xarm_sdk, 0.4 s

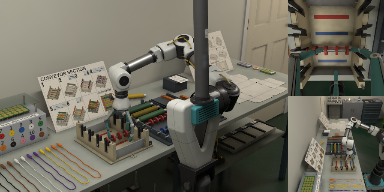R 473 6 66, 0 -1 -100, -51 -86 0, 108, tips 0 -60 199, 55 33 199, -49 29 200. Base. Camera -913 1143 1033, 68 -62 -39, -68 -74 1
arm.set_servo_cartesian([473.2, 6.2, 66.4, 179.8, -0.4, -30.7])
arm.set_gripper_position(523)
arm.move_thumb(0.0, -59.8, 199.2)
arm.move_index(55.3, 32.5, 199.5)
arm.move_middle(-48.8, 28.5, 199.7)
base.move(0.0, 0.0, 0.0)

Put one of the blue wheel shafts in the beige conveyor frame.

arm.set_servo_cartesian([473.3, 6.1, 72.4, 179.8, -0.4, -30.7])
arm.set_gripper_position(501)
arm.move_thumb(0.0, -56.1, 199.2)
arm.move_index(49.1, 28.4, 199.5)
arm.move_middle(-48.1, 27.9, 199.5)
base.move(0.0, -0.2, 0.0)
